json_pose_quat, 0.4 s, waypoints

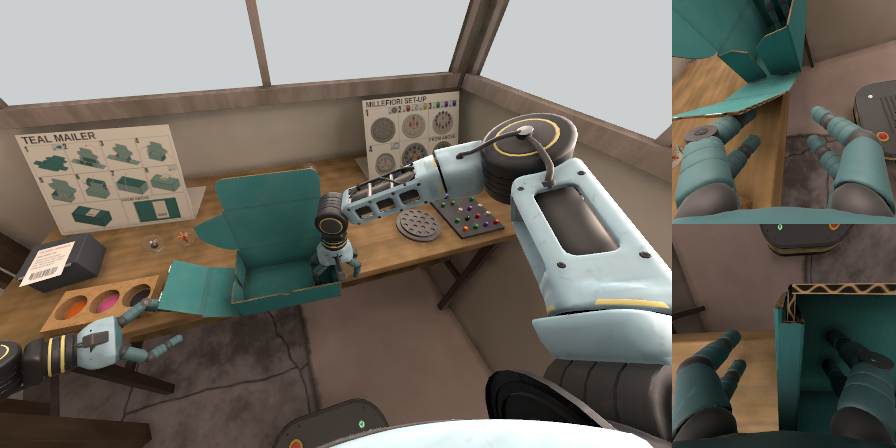R 444 -104 817, 0 -2 -100, 4 100 -2, 89, tips 19 -53 131, 19 52 131, -19 53 131, -19 -53 131. L 394 280 849, 33 -78 -53, -90 -9 -42, 56, tips 18 36 131, 19 -37 132, -19 -35 131, -19 35 131. Base. Camera 128 -19 1351, 67 -18 -72, -26 -97 0
{"right": {"position": [0.444, -0.104, 0.817], "rotation": [0.000, -0.019, -1.000, 0.012], "gripper": 0.089, "thumb": [0.019, -0.053, 0.131], "index": [0.019, 0.052, 0.131], "middle": [-0.019, 0.053, 0.131], "ring": [-0.019, -0.053, 0.131]}, "left": {"position": [0.394, 0.280, 0.849], "rotation": [0.156, 0.580, -0.655, 0.457], "gripper": 0.056, "thumb": [0.018, 0.036, 0.131], "index": [0.019, -0.037, 0.132], "middle": [-0.019, -0.035, 0.131], "ring": [-0.019, 0.035, 0.131]}, "base": [0.000, 0.000, 0.000]}

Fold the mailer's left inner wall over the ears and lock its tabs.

{"right": {"position": [0.444, -0.105, 0.811], "rotation": [0.002, -0.020, -0.999, 0.027], "gripper": 0.087, "thumb": [0.019, -0.052, 0.131], "index": [0.019, 0.050, 0.132], "middle": [-0.019, 0.049, 0.132], "ring": [-0.019, -0.052, 0.131]}, "left": {"position": [0.408, 0.265, 0.861], "rotation": [0.124, 0.443, -0.746, 0.482], "thumb": [0.018, 0.036, 0.132], "index": [0.019, -0.036, 0.131], "middle": [-0.019, -0.036, 0.132], "ring": [-0.019, 0.036, 0.132]}}
